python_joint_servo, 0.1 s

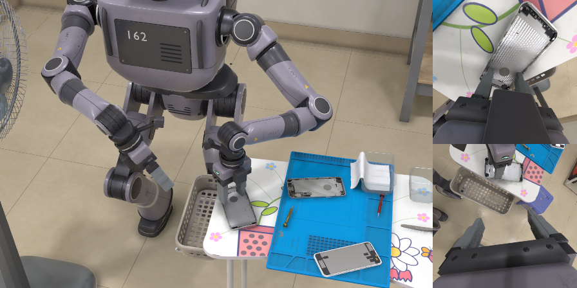R joints 81 -8 -75 50 -85 76 -80, 494 136 146, -11 49 -86, 73 63 26, 94. L joints 29 50 -35 113 58 -103 93, 385 294 18, 0 -1 -100, 78 -62 1, 48. Torso joints 215. Camera 1627 639 1293, -73 -23 -65, -28 96 -2
right.servo_j([1.416, -0.135, -1.306, 0.876, -1.486, 1.326, -1.394])
right.gripper.move(0.094)
left.servo_j([0.501, 0.865, -0.611, 1.973, 1.016, -1.795, 1.619])
left.gripper.move(0.048)
torso.move(0.215)

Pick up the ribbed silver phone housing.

right.servo_j([1.417, -0.136, -1.305, 0.873, -1.485, 1.327, -1.396])
left.servo_j([0.528, 0.838, -0.653, 1.970, 1.005, -1.804, 1.817])
torso.move(0.214)
